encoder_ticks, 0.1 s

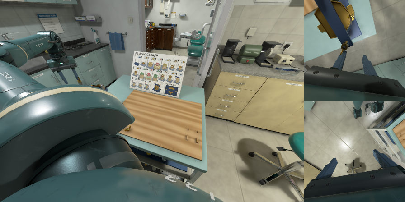R joints -20 138 36 111 -46 80 -139, 383 -244 326, 0 0 -100, 0 100 0, 110. L joints 66 117 -75 56 -77 90 -153, 76 782 208, 0 0 -100, -100 7 0, 47. Torso joints 439. Base. Head 50 40. Camera 83 65 516, 49 59 -65, 77 -64 0
1816,3620,2452,3309,1522,2958,463,110,2794,3380,1197,2690,1169,3075,307,47,439,0,0,2048,2622,2508

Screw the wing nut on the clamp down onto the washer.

1816,3620,2452,3309,1522,2958,462,110,2787,3387,1207,2745,1170,3068,357,48,439,0,0,2048,2621,2508
